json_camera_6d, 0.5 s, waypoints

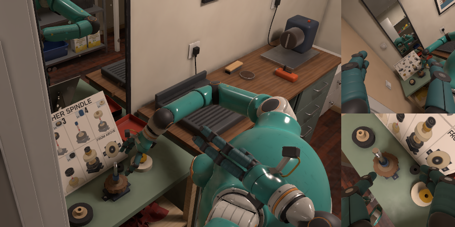R -164 176 1373, -59 68 44, -18 -64 75, 95, tips 0 -57 145, 12 55 147, -12 56 147. L 106 64 718, -53 -52 67, 64 28 72, 126, tips 0 75 145, 12 -74 147, -12 -74 147. Base. Camera 1085, 6 -80 -59
{"right": {"position": [-0.164, 0.176, 1.373], "rotation": [-0.788, -0.362, -0.497, -0.175, -0.643, 0.746], "gripper": 0.095, "thumb": [0.000, -0.057, 0.145], "index": [0.012, 0.055, 0.147], "middle": [-0.012, 0.056, 0.147]}, "left": {"position": [0.106, 0.064, 0.718], "rotation": [0.559, -0.808, -0.186, 0.639, 0.277, 0.718], "gripper": 0.126, "thumb": [0.000, 0.075, 0.145], "index": [0.012, -0.074, 0.147], "middle": [-0.012, -0.074, 0.147]}, "base": [0.000, 0.000, 0.000]}

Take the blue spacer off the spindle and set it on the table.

{"right": {"position": [-0.197, 0.196, 1.337], "rotation": [-0.857, -0.182, -0.483, -0.281, -0.621, 0.732], "gripper": 0.095, "thumb": [0.000, -0.057, 0.145], "index": [0.012, 0.056, 0.147], "middle": [-0.012, 0.056, 0.146]}, "left": {"position": [0.106, 0.064, 0.718], "rotation": [0.559, -0.808, -0.187, 0.639, 0.277, 0.717], "gripper": 0.126, "thumb": [0.000, 0.075, 0.145], "index": [0.012, -0.074, 0.147], "middle": [-0.012, -0.074, 0.147]}, "base": [0.000, 0.000, 0.000]}
